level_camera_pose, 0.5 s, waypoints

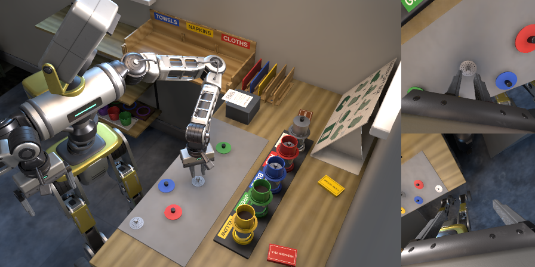R -402 860 594, 0 100 0, -72 0 -70, 110. L -29 1147 892, 1 100 0, -96 1 -28, 28. Base. Camera 1209, -1 73 69, 100 2 0
R399715398500600500428500430110 L493787473501600500404501472028 B500500500

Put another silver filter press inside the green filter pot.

L493794473500600500404500472024
